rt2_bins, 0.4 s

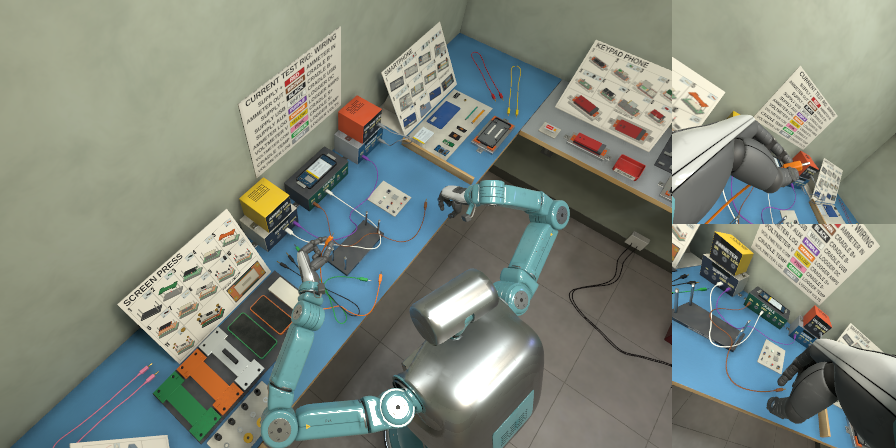R 469 -309 223, 0 4 -100, 100 -7 0, 11, tips 15 29 124, 16 65 126, 7 44 75. L 583 103 336, 16 -99 -5, -99 -16 -2, 0, tips 15 -36 124, 16 -58 126, 7 -45 62. Base. Camera 65 501 1474, 41 -34 -85, -65 -76 -1

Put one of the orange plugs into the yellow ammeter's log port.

0 128 128 128 128 128 128 226 128 128 128 128 128 128 128 128 128 112 168 171 89 123 153 255 128 128 128 128 128 128 128 128 128 128 128 128
